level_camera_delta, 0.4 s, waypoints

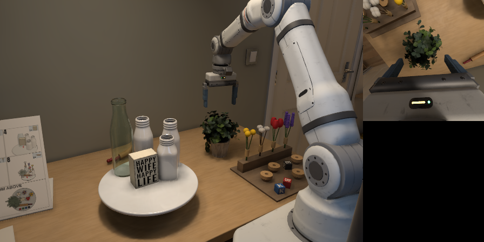R 153 354 1096, 1 100 0, -97 1 -26, 110. Base. Camera 591, 0 37 93, 100 0 0

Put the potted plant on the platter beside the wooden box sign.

R497564505500498500500 B500500500
